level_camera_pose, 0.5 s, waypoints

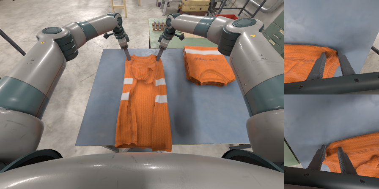R 125 536 677, -19 98 7, -36 0 -93, 40. L -103 536 685, 20 98 6, -29 0 96, 39. Base. Head 0 57. Camera 1354, 0 84 54, 100 0 0
R531634419481598507464500407040 L474634421520598506471500596039 B500500500 E500500

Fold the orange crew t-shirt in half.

R531635418481598508463501407020 L475635420520598505472501596019
